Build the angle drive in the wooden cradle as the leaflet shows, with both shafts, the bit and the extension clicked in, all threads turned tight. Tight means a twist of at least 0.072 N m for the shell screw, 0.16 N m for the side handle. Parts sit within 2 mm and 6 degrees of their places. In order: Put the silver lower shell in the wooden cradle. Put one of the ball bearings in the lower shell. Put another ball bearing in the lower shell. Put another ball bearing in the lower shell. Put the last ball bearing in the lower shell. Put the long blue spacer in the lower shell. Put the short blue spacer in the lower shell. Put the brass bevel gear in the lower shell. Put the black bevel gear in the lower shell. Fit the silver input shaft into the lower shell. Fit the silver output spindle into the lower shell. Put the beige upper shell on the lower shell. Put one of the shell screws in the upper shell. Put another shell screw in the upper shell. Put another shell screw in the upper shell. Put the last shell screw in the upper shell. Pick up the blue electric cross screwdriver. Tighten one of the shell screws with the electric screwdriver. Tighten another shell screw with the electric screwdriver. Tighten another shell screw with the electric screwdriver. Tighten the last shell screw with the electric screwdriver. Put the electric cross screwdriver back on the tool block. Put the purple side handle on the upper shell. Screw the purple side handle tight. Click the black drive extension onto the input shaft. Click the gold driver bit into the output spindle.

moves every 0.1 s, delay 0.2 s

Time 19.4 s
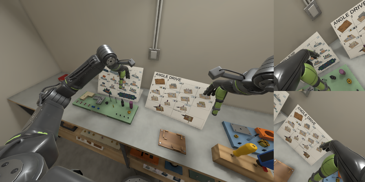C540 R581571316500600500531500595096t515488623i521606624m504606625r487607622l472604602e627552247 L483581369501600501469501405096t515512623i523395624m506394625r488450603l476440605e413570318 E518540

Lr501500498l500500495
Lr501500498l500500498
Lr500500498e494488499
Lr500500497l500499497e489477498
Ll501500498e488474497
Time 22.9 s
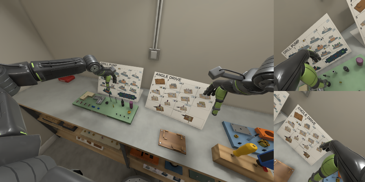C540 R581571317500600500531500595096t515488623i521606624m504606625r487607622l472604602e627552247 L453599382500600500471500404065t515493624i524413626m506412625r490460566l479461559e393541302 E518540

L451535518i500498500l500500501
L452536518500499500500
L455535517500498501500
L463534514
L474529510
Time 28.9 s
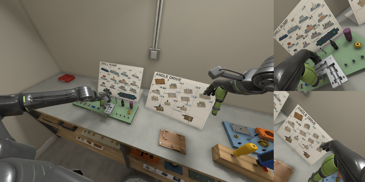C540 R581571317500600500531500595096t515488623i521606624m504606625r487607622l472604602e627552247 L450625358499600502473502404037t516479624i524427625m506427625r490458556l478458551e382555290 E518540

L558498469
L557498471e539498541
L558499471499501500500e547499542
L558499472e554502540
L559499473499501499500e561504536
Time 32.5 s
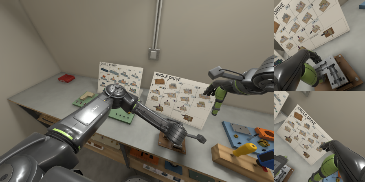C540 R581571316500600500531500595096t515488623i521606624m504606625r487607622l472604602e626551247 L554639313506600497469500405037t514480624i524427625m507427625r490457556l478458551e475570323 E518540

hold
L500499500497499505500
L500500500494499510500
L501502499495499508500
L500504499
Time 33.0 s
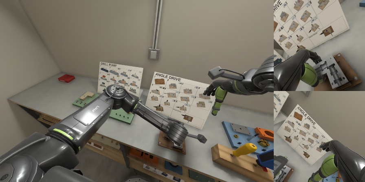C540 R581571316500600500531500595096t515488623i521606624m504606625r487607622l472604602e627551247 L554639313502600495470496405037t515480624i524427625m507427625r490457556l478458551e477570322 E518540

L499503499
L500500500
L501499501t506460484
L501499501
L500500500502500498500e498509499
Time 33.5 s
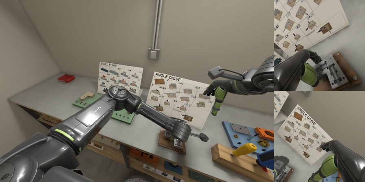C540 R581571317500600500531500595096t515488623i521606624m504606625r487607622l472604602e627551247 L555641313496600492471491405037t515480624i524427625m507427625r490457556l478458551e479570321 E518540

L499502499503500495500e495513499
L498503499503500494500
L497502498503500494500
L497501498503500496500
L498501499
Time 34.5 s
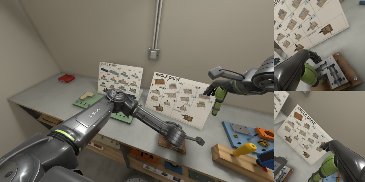C540 R581571317500600500531500595096t515488623i521606624m504606625r487607622l472604602e627552247 L554643313505600498470499405038t515480624i523427625m507427625r490457556l478458551e476575322 E518540

Lt500501500i500499500m500499500
Lt500503500i501497500m500497500
Lt500504500i500495500m500495500
Lt501509500i500490500m500490500r500502503l500501503
Lt501506500i500494500m499493500r500503504
L498499500t500503500i500498500m499498500r500500505l500502506
Lt500499500r500501504l500501503
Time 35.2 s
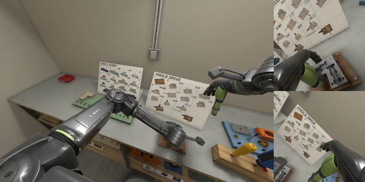C540 R581571317500600500531500595096t515488623i521606624m504606625r487607622l472604602e627552247 L554643313505600497470499405051t515486624i524421626m507420625r490458557l478459551e476575322 E518540

L498496500m500502500r500500502
L499492499r500500502l501500502
L499488499r500500502
L499486499
L499490500r500500502l500500502
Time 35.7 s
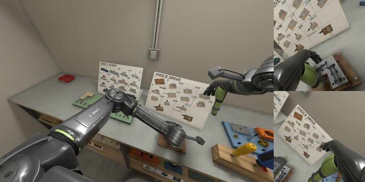C540 R581571317500600500531500595096t515488623i521606624m504606625r487607622l472604602e627552247 L554641313505600497470499405055t515488624i524418626m506418625r490459563l479461557e475574322 E518540

Lr500500502
hold
hold
L499498499i500499500m500501500
Lt500505501i498493501m499512495
Lt500514501i495484501m498529479
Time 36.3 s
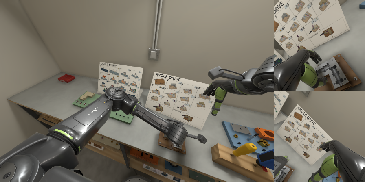C540 R581571317500600500531500595096t515488623i521606624m504606625r487607622l472604602e627552247 L554638313505600497470499405055t515488624i524418626m506419625r490459566l479461560e475573322 E518540

Lt500520499i494481499m499534461
Lt500518498i494485497m501522459
Lm501508477
Li498497499m501502492
Lm501500495
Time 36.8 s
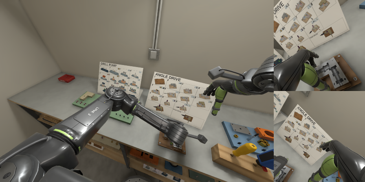C540 R581571317500600500531500595096t515488623i521606624m504606625r487607622l472604602e627552247 L554638313505600497470499405069t515510624i517396625m505456581r490459566l479461560e475573322 E518540

hold
L496497500t500484501i499511501
L492493502
L484490506501499500500t500486501i500515501
L473490510501497500500t500488500i500513500
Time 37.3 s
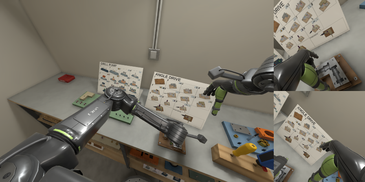C540 R581571317500600500531500595096t515488623i521606624m504606625r487607622l472604602e626552247 L553637313505600497470499405059t515503624i515402625m507456574r490459566l479461560e475572323 E518540

L461491514500495500500t500487500i500513500e466491510
L451493519500493500500t500488500i500512500e457490510
L445494521500490500500t500490500i500512500e452493507
L441496522500488501500t500491500i500512500e448493504
L441496522500487501500t500491500i500511500e448493500
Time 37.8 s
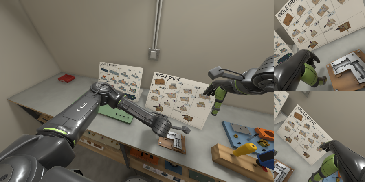C540 R581571317500600500531500595096t515488623i521606624m504606625r487607622l472604602e627551247 L535633321506600499478500402029t515483625i515423625m507457574r490459566l479461560e460568327 E518540

L441497522500486501500t500491500i500505500e448495496
L441498522500485501500t500496500i500504500e450496492
L441498523500484501500t500500499e452493489
L441498523500483501500t500495498i501508498m500500499r500500499l500500499e453493486
L441498522500483501500t500499500i500501500m499500500r500501500l501500500e454493483
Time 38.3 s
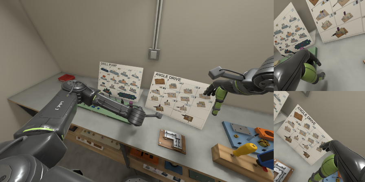C540 R581571316500600500531500595096t515488623i521606624m504606625r487607622l472604602e627552247 L504632334505600500504500400011t515472625i515435626m507457574r490459566l479461560e432565326 E518540

L441499521500482501500t501495499i501505499m500500499r500500499e458494481
L441498522500482501500t501490497i501509497m500500497r500500497l500500498e462494479
L442498522500481501500t500501501i500498501m500500501r500500501l500500501e464495478
L442498522500481501500l500500501e469496478
L441498523500481501500i499493502e474496479
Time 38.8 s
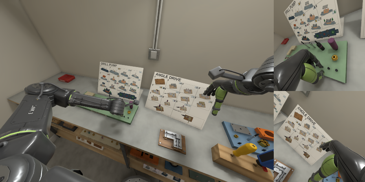C540 R581571317500600500531500595096t515488623i521606624m504606625r487607622l472604602e627552247 L472632346504600501536500407000t516464622i516444623m506457572r490460564l479461558e408562316 E518540

L443497522500482501500e477495480
L442498522500482501500e480497481
L442498522500482501500e483496483
L441498522499483501500e487496486
L442497522500483501500
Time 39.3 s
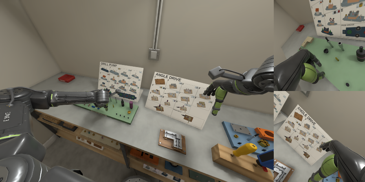C540 R581571317500600500531500595096t515488623i521606624m504606625r487607622l472604602e627551247 L441631359502600501566499425009t515470625i515437626m506457575r490460566l479461560e393559305 E518540

L442497522500484501500
L442498521500485501500
L443498522500486501500
L442498522500487501500
L443499522500488501500
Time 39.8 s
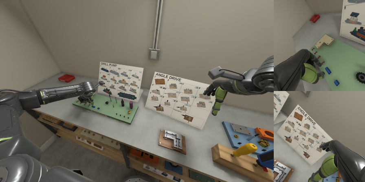C540 R581571317500600500531500595096t515488623i521606624m504606625r487607622l472604602e627552247 L407631373501600500586499450009t515471625i515437626m506457575r490460566l479461560e388559298 E518540

L444501521500490501500e507500508
L450503519501493500500e509501511
L459505516501496501500
L471508511
L484509507
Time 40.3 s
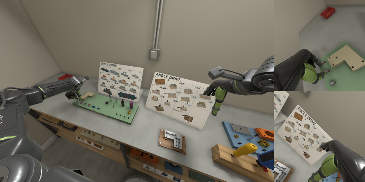C540 R581571317500600500531500595096t515488623i521606624m504606625r487607622l472604602e628552247 L380632384501600500593499464009t515471625i515437626m506456575r490460566l479461560e390559301 E518540

L492507503501500500500
hold
L501499499
hold
hold
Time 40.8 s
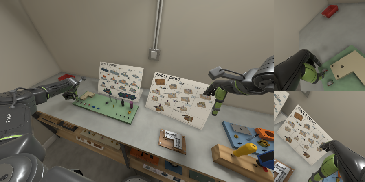C540 R581571316500600500531500595096t515488623i521606624m504606625r487607622l472604602e628552247 L373636387501600500594499465009t515471625i515437626m506456575r490460566l479461560e393562304 E518540

hold
hold
L502498498
L503498498
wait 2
L501503499500500501500
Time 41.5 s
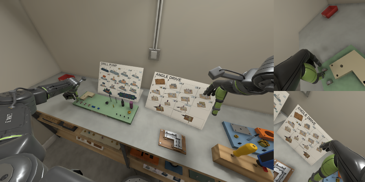C540 R581571317500600500531500595096t515488623i521606624m504606625r487607622l472604602e628552247 L374636387500600500593500464009t515471625i515437626m506456575r490460566l479461560e393562304 E518540

L502508499500501502500
L502510499
L501509499500500501500
L500505498
hold
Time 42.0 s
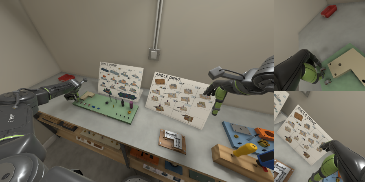C540 R581571317500600500531500595096t515488623i521606624m504606625r487607622l472604602e628552247 L374639387499600500593501464009t515471625i515437626m506456575r490460566l479461560e394563305 E518540

hold
Lt500493500i501505500
Li500505500
Lt499493500i500506500
L500499499t500494500i501506500
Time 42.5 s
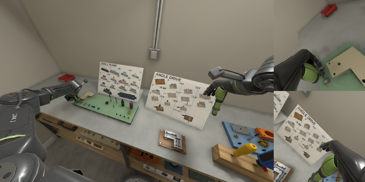C540 R581571317500600500531500595096t515488623i521606624m504606625r487607622l472604602e627552247 L374641387499600500593501464005t515468625i516439626m506457575r490460566l479461560e395564305 E518540

Lt500494500i501506500
hold
Lt500494498i500506498m500500499r500500499l500500499
Lt501490496i502510496m500500497r500500497l500500497
Lt501489496
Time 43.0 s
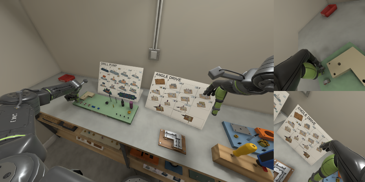C540 R581571317500600500531500595096t515488623i521606624m504606625r487607622l472604602e627552247 L374641387499600500593501464000t515463626i516444627m506457575r490460566l479461560e395564305 E518540

Lt501487496i502510497m500500497r500500497l501500497
Lm500500497r500500497
Lm500500497r500500497l501499498
Lt501491497m500500497r500500497l500500498
L501498499
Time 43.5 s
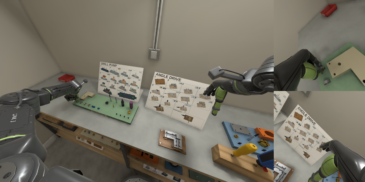C540 R581571317500600500531500595096t515488623i521606624m504606625r487607622l472604602e628552247 L374641387498600500593501464000t515460625i517447626m506456570r491460562l479461556e395564305 E518540

L501493499i501510496m500500497r500500497l500500498
L504487498
L512483494500501500500m500500497r499499498l500499498
L522483490500503500500
L535485485500508500500
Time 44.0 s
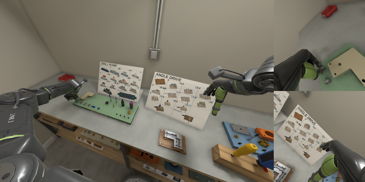C540 R581571316500600500531500595096t515488623i521606624m504606625r487607622l472604602e628552247 L375638386498600500593502464000t515460625i517447626m506456566r491460558l479460553e394563304 E518540

L546487481500514500500t502490497i501509497m500499498r500499499l500499499
L553490478500520500500e487492485
L558491476500524500500e489491487
L559492475500527500500r500498499e491496487
L560493475499530499500e492499489
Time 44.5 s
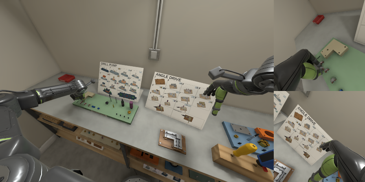C540 R581571317500600500531500595096t515488623i521606624m504606625r487607622l472604602e628552247 L397632377498600501582502443000t515460625i516447626m506455563r490459556l478458551e387559297 E518540

L559495475499532499500
L560496475500534499500
L559496475500535500500
L559496476500536500500
L559497476499537499500
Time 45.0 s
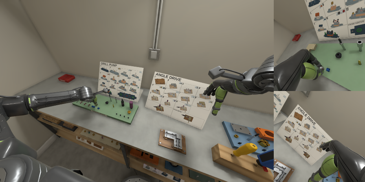C540 R581571317500600500531500595096t515488623i521606624m504606625r487607622l472604602e627551247 L429629364498600502537503407000t515460625i516447626m506455562r490457556l478458551e383557291 E518540

L557498476499537499500
L556498477500537499500e508498512
L556498477500537499500e510497515
L556498477500537499500e514498519
L556500477499537499500e518499523
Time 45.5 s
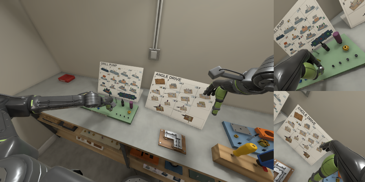C540 R581571317500600500531500595096t515488623i521606624m504606625r487607622l472604602e627552247 L459628352500600502470502405000t515460625i516447626m506455562r490457556l478458551e385558294 E518540

L557500477500537499500e523498527
L559500476500537499500e529497531
L559500476499536499500e536495534
L559500476499535499500e542493535
Re500500500 L560500475500534499500e549492534
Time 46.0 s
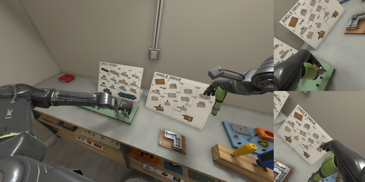C540 R581571317500600500531500595096t515488623i521606624m504606625r487607622l472604602e627552247 L493628338502600501413502450000t515460625i516447626m506455562r490457556l478458551e400556310 E518540

Re500500500 L560500475500531499500e554494531
L559502475500529499500e557499526
L558502476500526499500e558504521
L557504476500523499500e559510516
L555506476500520499500e558514511
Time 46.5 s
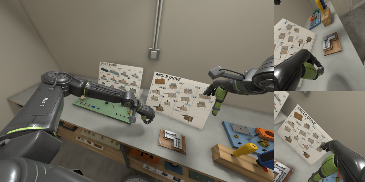C540 R581571316500600500531500595096t515488623i521606624m504606625r487607622l472604602e627551247 L521629326502600500400502500000t515460625i516447626m506455562r490457556l478458551e422553323 E518540

Re500501501 L547509479499513499500e549514506
L537510483500506499500e539515501
L524509490501502499500e525510500
L510512494e515510499
L502507497t503490497e505507499
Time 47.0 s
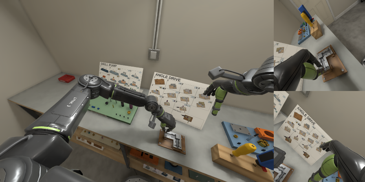C540 R581572316500600500531500595096t515488623i521606624m504606625r487607622l472604602e627552247 L546635315503600499403503525000t515460625i516447626m506455562r490457556l478458551e449561328 E518540

Le501499500
hold
hold
hold
hold
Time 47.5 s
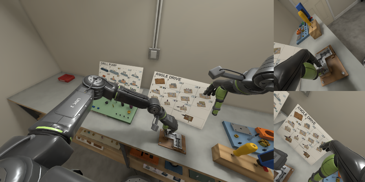C540 R581571316500600500531500595096t515488623i521606624m504606625r487607622l472604602e627551247 L548636314503600499403503525000t516460625i516447626m506455562r490457556l478458551e454561328 E518540

L498500500
L497500500
hold
L498499499
hold
hold
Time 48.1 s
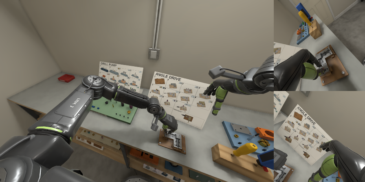C540 R581571316500600500531500595096t515488623i521606624m504606625r487607622l472604602e627551247 L548636315503600499403503525000t516460625i516447626m506455562r490457556l478458551e453561328 E518540

L498501501
L497504502499499499500
L497504501
L499502500
hold
L500500499
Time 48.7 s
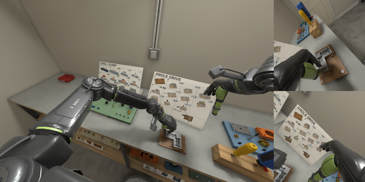C540 R581571316500600500531500595096t515488623i521606624m504606625r487607622l472604602e627551247 L547638315504600498403504524000t516460625i516447626m506455562r490457556l478458551e452563328 E518540

L499501499
L499502499
L498502499
L498502499t501493498i501507498
Lt500498499i500503499
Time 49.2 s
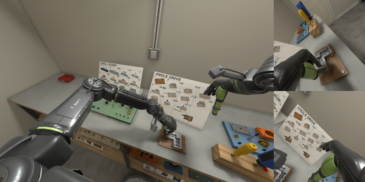C540 R581571316500600500531500595096t515488623i521606624m504606625r487607622l472604602e627551247 L548639315504600498403504524000t516460625i516447626m506455562r490457556l478458551e453563328 E518540

Lt500501500i500499500
Lt501504500i500497499
Lt500506500i499496499
Lt500509500i499493499m500501505r500502504l500501504
Lt500510501i499494500m500501504r500501504l500501503
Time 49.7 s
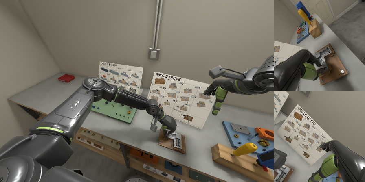C540 R581571317500600500531500595096t515488623i521606624m504606625r487607622l472604602e627551247 L548639315504600498403504524000t516461624i516443625m506455562r490457556l478458551e453563328 E518540

Lt500505500i500497500m500501507r500502507l501502506
Lt499500500m500500504l500500503
L499499499t500498500r500500503l500500503
Li500501500m500500502r500500502l500500502
Lm500500502r500500502
